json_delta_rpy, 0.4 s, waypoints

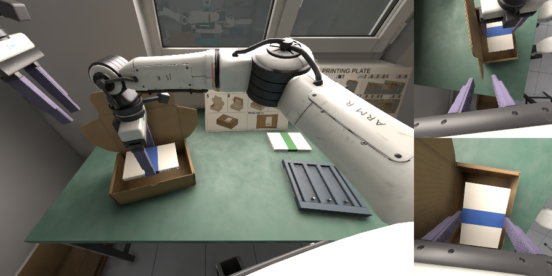R 474 76 844, 0 0 -100, -100 -1 0, 107. L 557 249 991, 2 -17 -98, -100 -1 -2, 45. Base. Head -16 44. Camera 149 -22 1205, 69 -20 -69, -27 -96 0

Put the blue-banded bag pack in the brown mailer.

{"right": {"position": {"x": 5.3, "y": 0.5, "z": -64.5}, "rotation": {"roll": 0.0, "pitch": 0.0, "yaw": 0.1}, "grip": 0.76}, "left": {"position": {"x": -0.4, "y": -0.1, "z": -0.1}, "rotation": {"roll": 0.0, "pitch": 0.0, "yaw": -0.1}}, "base": {"forward": 0.0, "left": 0.1, "turn_left": 0.0}, "head": {"pan": 0.2, "tilt": 0.0}}
